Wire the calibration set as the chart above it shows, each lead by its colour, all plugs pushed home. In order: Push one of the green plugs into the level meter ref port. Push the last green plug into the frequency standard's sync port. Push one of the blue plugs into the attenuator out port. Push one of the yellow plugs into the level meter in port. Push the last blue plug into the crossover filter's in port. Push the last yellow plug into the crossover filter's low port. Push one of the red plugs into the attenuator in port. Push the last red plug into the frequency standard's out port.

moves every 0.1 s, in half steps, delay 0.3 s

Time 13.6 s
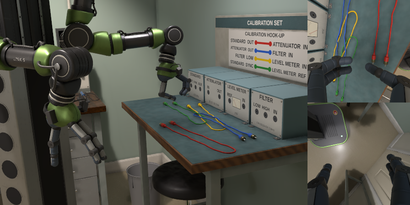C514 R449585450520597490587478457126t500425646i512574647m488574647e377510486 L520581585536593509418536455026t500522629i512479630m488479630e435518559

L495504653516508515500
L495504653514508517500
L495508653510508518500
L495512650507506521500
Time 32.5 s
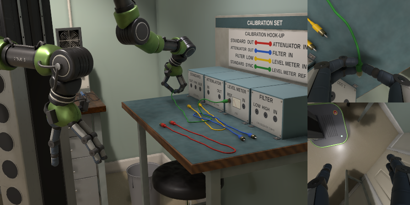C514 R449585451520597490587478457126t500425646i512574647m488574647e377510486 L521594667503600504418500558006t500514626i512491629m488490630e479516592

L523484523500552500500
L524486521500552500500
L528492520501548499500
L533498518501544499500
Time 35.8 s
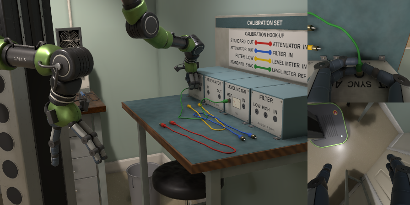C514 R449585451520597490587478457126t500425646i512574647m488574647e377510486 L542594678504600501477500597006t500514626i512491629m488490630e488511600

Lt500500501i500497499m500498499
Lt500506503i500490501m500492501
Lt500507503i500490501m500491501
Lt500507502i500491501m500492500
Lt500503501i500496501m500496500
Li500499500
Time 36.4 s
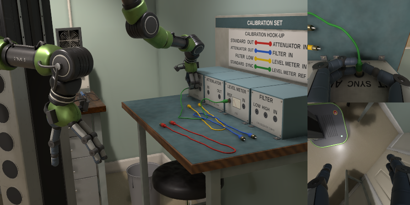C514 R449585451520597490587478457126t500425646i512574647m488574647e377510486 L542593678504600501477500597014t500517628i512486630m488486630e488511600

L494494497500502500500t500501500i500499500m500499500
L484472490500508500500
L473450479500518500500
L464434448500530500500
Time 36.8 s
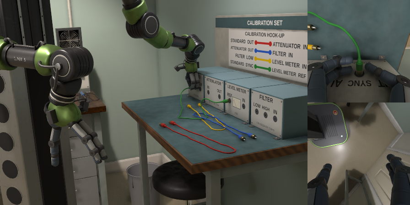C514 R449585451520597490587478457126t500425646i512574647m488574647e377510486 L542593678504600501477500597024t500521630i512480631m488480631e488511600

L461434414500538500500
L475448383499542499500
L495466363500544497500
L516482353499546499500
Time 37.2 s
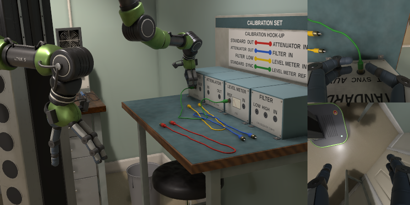C514 R449585451520597490587478457126t500425646i512574647m488574647e377510486 L538587674504600501486500599026t500522630i512479631m488479631e480516592

L529494349500546500500
L535498349500544500500
L538500349500544500500
L538500349499544499500
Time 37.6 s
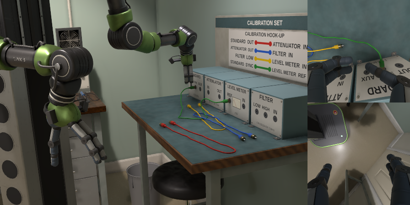C514 R449585451520597490587478457126t500425646i512574647m488574647e377510486 L537582654504600500509500600026t500522630i512479631m488479631e469521577

L538500349499544499500
L536500350499544499500
L536500350499542499500
L536502350499542499500
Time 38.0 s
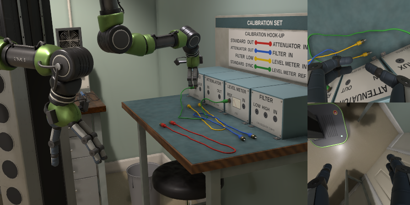C514 R449585451520597490587478457126t500425646i512574647m488574647e377510486 L543582631504600499532499595026t500522630i512479631m488479631e460521569

L539502350497544497500
L539502350496544499500
L539500350497544500500
L538502349497544500500
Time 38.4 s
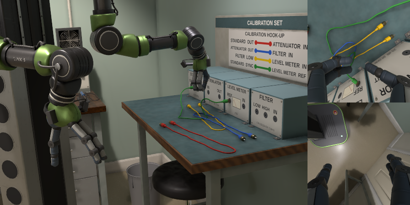C514 R449585451520597490587478457126t500425646i512574647m488574647e377510486 L548582608504600499552499585026t500522630i512479631m488479631e454521567

L538502349499544499500
L538502349499544499500
L539502350499542499500
L539502350497542500500
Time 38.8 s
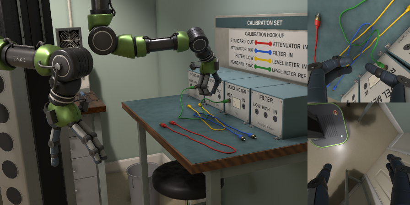C514 R449585451520597490587478457126t500425646i512574647m488574647e377510486 L554582582503600497572499569026t500522630i512479631m488479631e453521568

L540502351497542500500
L538510354497544500500
L538520360497544500500
L532538371497544500500
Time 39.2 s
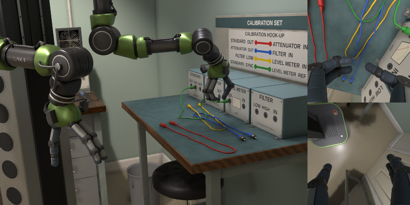C514 R449585451520597490587478457126t500425646i512574647m488574647e377510486 L559583560503600496586500551026t500522630i512479631m488479631e458522568

L529550382497544500500
L524556402499540499500
L518552422497532497500
L511536449499522499500
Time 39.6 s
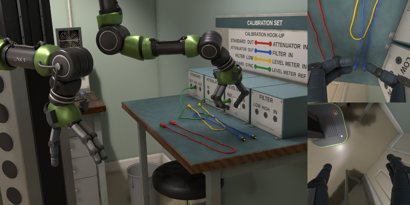C514 R449585450520597490587478457126t500425646i512574647m488574647e377510486 L564586541502600495595500533026t500522630i512479631m488479631e466521566

hold
hold
hold
hold
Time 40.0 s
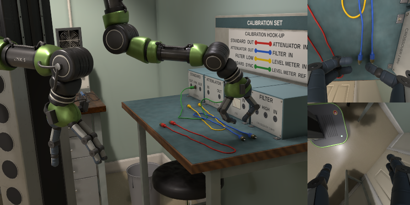C514 R449585450520597490587478457126t500425646i512574647m488574647e377510486 L567594529501600495599500517026t500522630i512479631m488479631e471520563

hold
L500522500499496499500t500498499i500501499m500501499
L501546501497494500500t500495497i500504498m500504498
L501564501t500498499i500502500m500501500
L500566503t500495498i500504499m500504499
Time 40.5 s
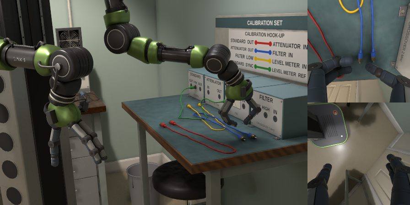C514 R449585450520597490587478457126t500425646i512574647m488574647e377510486 L567594529501600495599500515026t500522630i512479631m488479631e471520563

L499558501500498500500t500500502i500500501m500500501
L499546501t500498500i500502500m500502500
L497528500t500502502i500499501m500499501
hold
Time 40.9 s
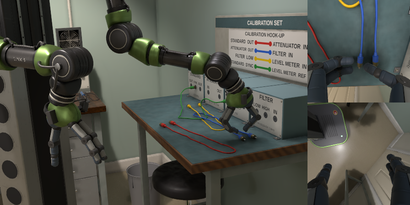C514 R449585450520597490587478457126t500425646i512574647m488574647e377510486 L567603529501600494598500518018t500518628i512482630m488482630e474520561

hold
Lt500498501i500503500m500504500
Lt500497501i500504500
Lm500505500
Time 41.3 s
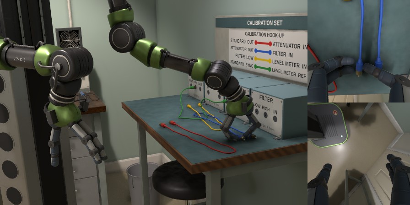C514 R449585450520597490587478457126t500425646i512574647m488574647e377510486 L567607529502600494598500518018t500517628i512483630m488482630e476520561

Lt500496501i500504500m500505500
Li500504500m500505500
Lt500501501i500504501m500500501
Li500504501m500499500
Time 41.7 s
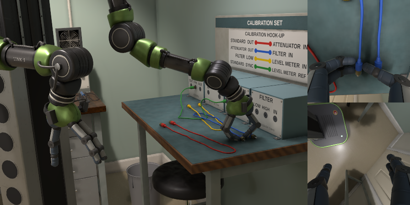C514 R449585451520597490587478457126t500425646i512574647m488574647e377510486 L568607529502600494598499518012t500515628i512487630m488487630e476520561

Lt500495497i500503498m500505497
Lt500488493i500506495m500510494
Lt500483489i500509493m500513492
L496502501499498501500t500485491m500512494
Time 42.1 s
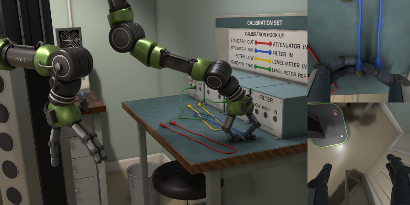C514 R449585450520597490587478457126t500425646i512574647m488574647e377510486 L568607529502600494598499518011t500516629i512490631m488487631e476520561

L496484501500490500500i500510495m500512494
L496464504500480500500
L493440516500468500500t500488493
L490422533500460500500
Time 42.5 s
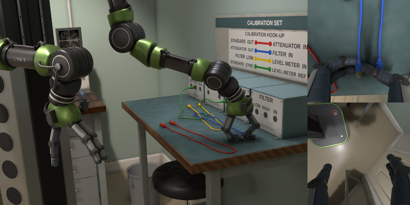C514 R449585450520597490587478457126t500425646i512574647m488574647e377510486 L567607529501600494598500518006t500512626i512490629m488488630e476520561

L483412554500454500500
L479410572500450500500
L475422591501448501500
L472440602501446501500
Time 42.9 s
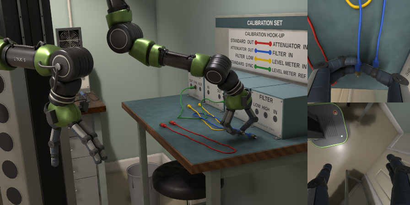C514 R449585450520597490587478457126t500425646i512574647m488574647e377510486 L567599531502600494594500534005t500511626i512489630m488488631e472520563

L468462615501446501500
L467478622501444501500
L464490627501444501500
L464496630501446501500
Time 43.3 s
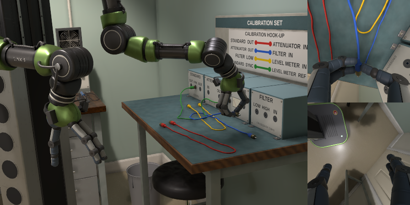C514 R449585450520597490587478457126t500425646i512574647m488574647e377510486 L564588545504600495582500558005t500511626i512489630m488488631e466521566

L464498630501446501500
L464500630501446501500
L464500630501446501500
L464500630501446501500
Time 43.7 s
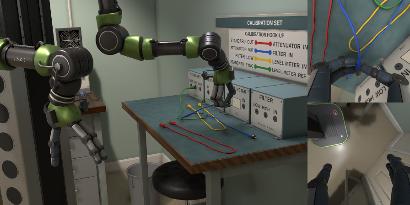C514 R449585451520597490587478457126t500425646i512574647m488574647e377510486 L559586564504600496562501579005t500511626i512489630m488488631e461521568

L464500630501446501500
L464500630501446501500
L467502627501446501500
L472504622501446501500
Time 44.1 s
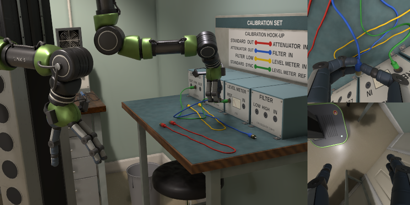C514 R449585451520597490587478457126t500425646i512574647m488574647e377510486 L554586586505600497534501594005t500511626i512489630m488488631e459522568

L483510608501450501500
L496516592501452501500
L510524572501458501500
L521528558501460501500
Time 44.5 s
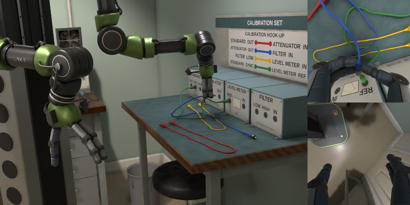C514 R449585451520597490587478457126t500425646i512574647m488574647e377510486 L550587603505600498509501600005t500511626i512489630m488488631e463521569

L527530544501466501500
L527528535501470501500
L518520524501478501500
hold
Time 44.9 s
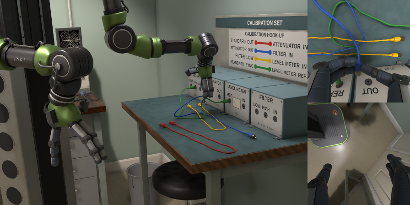C514 R449585451520597490587478457126t500425646i512574647m488574647e377510486 L552590615504600499487501599005t500511626i512489630m488488631e472520573

hold
hold
hold
hold
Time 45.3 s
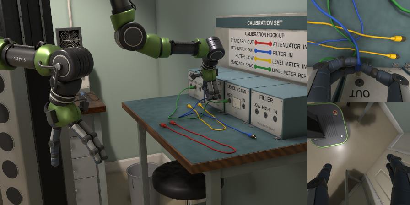C514 R449585451520597490587478457126t500425646i512574647m488574647e377510486 L555594618504600500475501597005t500511626i512489630m488488631e477519575

hold
L508498503501502499500
L517496508
L524494510
L524496510500502500500
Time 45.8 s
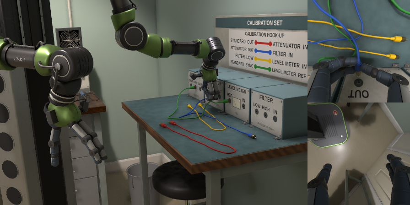C514 R449585451520597490587478457126t500425646i512574647m488574647e377510486 L555594618504600500475500597005t500511626i512489630m488488631e478519575

L526496511
L527498510
L528498511
L533496513
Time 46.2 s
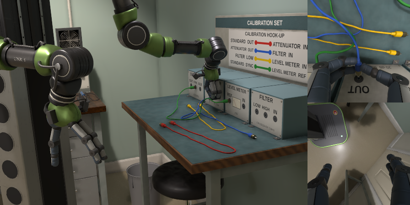C514 R449585451520597490587478457126t500425646i512574647m488574647e377510486 L559593620504600501476500597005t500511626i512489630m488488631e481518576

L531496511
L524498510
L508498503
L499498499
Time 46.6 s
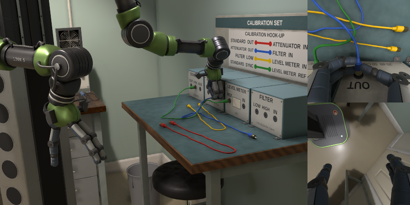C514 R448585450520597490587477457126t500425646i512574647m488574647e377510486 L561593621503600501476500597005t500511625i512489630m488488631e485517577

L496498499
hold
hold
hold
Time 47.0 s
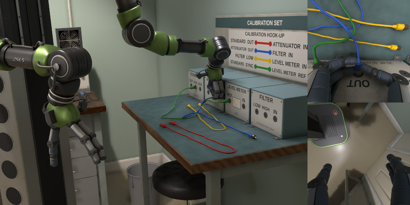C514 R448585450520597490587477457126t500425646i512574647m488574647e377510486 L561593621504600501476500597005t500511625i512489630m488488631e484518577

hold
Lt500490495i500510494m500512493
L499498499t500498499i500503497m500504496
Lt500506503i500495500m500496499
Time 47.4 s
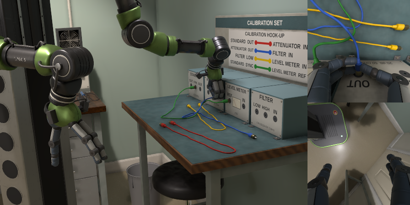C514 R449585451520597490587478457126t500425646i512574647m488574647e377510486 L561593621504600501476500597005t500511625i512489630m488488631e484518577

L499498499t500509504i500492501m500493500
Lt500510504i500491500m500492500
Li500494500m500494500
Lt500503501i500498500m500498500
Lt500500499
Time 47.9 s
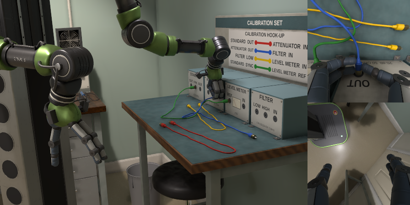C514 R449585451520597490587478457126t500425646i512574647m488574647e377510486 L561593621504600501476500597016t500517628i512484631m488484630e484518577

L492486497500494500500t500501499i500499500m500499500
L483464494500486500500t500501500
L475454494500474500500
L472458497500462500500
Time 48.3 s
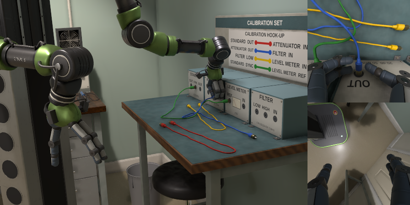C514 R449585451520597490587478457126t500425646i512574647m488574647e377510486 L561593621504600501476500597024t500521629i512480631m488480631e483518577

L469472500500454500500
L470482502500448500500
L472488503500446500500
L473490504500446500500
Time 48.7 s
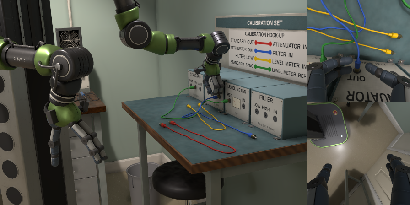C514 R449585451520597490587478457126t500425646i512574647m488574647e377510486 L558587620504600501460500592026t500522630i512479630m488479631e482518576

L473490504500446500500
L473490507500448500500
L476490507501448499500
L476490507501448499500
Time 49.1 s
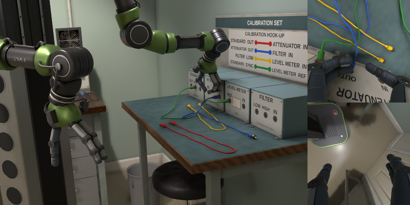C514 R449585451520597490587478457126t500425646i512574647m488574647e377510486 L554586621504600502436500577026t500522630i512479630m488479631e482518577

L476490507500448497500
L476490507503448494500
L475492509503450489500
L472496511504452484500
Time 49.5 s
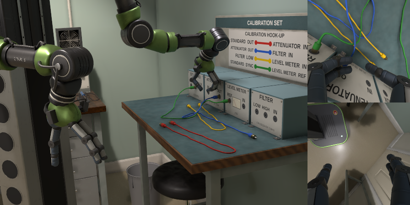C514 R449585451520597490587478457126t500425646i512574647m488574647e377510486 L550584622504600504418501557026t500522630i512479630m488479631e483518578

L469502517503454483500
L466512526503456486500
L466520531501456490500
L466526537501456493500
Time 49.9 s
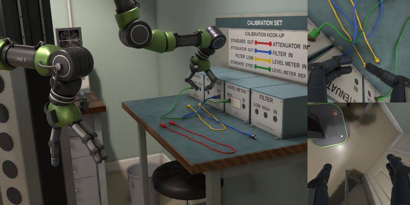C514 R449585451520597490587478457126t500425646i512574647m488574647e377510486 L547584624509599507406506534026t500522630i512479630m488479631e480518578

L466530540499456496500
L466530540499456499500
L465530538497456500500
L465530538497456500500
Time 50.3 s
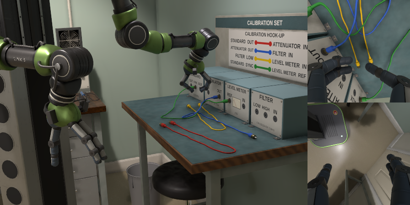C514 R449585451520597490587478457126t500425646i512574647m488574647e377510486 L542587629512599510401511511026t500522630i512479630m488479631e478519580

L468528535497460500500
L472524531499466501500
L479516521499474501500
hold
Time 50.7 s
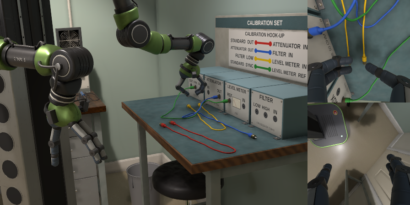C514 R449585451520597490587478457126t500425646i512574647m488574647e377510486 L537592636509599511401511488026t500522630i512479630m488479631e480518583

L493502504
hold
hold
hold
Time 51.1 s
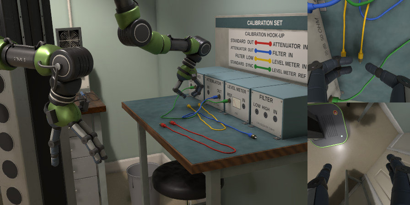C514 R449585451520597490587478457126t500425646i512574647m488574647e377510486 L535594639508599511403510477026t500522630i512479630m488479631e481517585

L500522500497498500500t500498499i500501500m500501500
L500546500494498500500t500494497i500504498m500504498
L501564501494496500500t500498499i500501500m500501500
L500566500494498500500t500494497i500504498m500505498
L500556500t500500501i500500501m500501500
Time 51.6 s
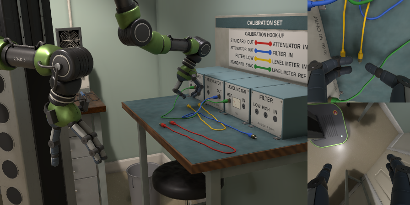C514 R449585451520597490587478457126t500425646i512574647m488574647e377510486 L535597639507599510403510477023t500521629i512480630m488480630e482517586

L499544499t500496499i500503499m500503499
L499528499t500501502i500500501m500500501
Lt500502502m500499502
Lt500499502i500503501m500502501
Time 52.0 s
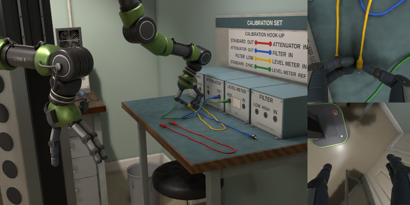C514 R449585451520597490587478457126t500425646i512574647m488574647e377510486 L535606639507599508403509475018t500517628i512482630m488483629e486515590

Lt500498503i500504501m500504501
L500508497m500505500
Lt500498503i500505500m500505500
Lt500503503i500505500m500500499
